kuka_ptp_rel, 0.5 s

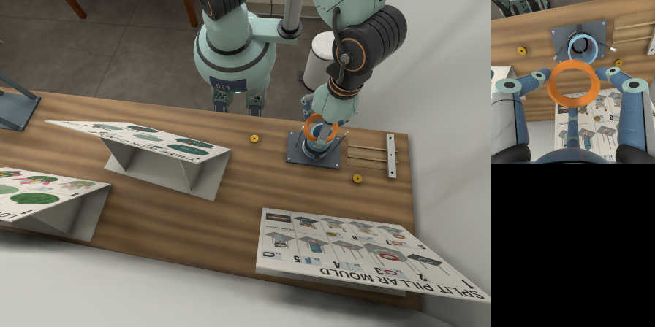R joints -45 16 104 -7 55 -3, 327 320 221, 0 0 -100, 62 78 0, 76, tips 0 -46 146, 41 22 147, -40 23 146. Torso joints 281. Base. Camera 628 203 731, -32 -11 -94, -16 99 -6

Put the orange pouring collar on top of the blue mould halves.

PTP_REL {A1 -4.23, A2 2.88, A3 3.29, A4 -1.13, A5 -5.89, A6 -1.91}
GRIP(61.8)
